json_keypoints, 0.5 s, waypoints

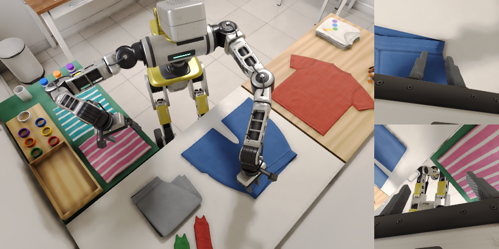R 336 -301 206, -3 36 -93, -8 -93 -35, 110. L 645 132 65, 28 13 -95, 42 -91 0, 35. Base. Camera 864 -177 1061, -50 12 -86, 29 96 -3
{"right": {"points": [339.5, -343.7, 318.4, 340.8, -240.4, 229.2, 330.9, -361.7, 183.4]}, "left": {"points": [611.7, 116.0, 179.7, 656.6, 106.8, 65.4, 633.1, 157.0, 65.6]}, "base": [0.0, 0.0, 0.000]}

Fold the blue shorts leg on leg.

{"right": {"points": [405.2, -146.5, 250.8, 375.5, -67.0, 143.9, 414.0, -189.2, 121.5]}, "left": {"points": [611.9, 116.3, 180.5, 656.7, 107.0, 66.2, 633.3, 157.2, 66.3]}, "base": [0.0, 0.0, 0.001]}
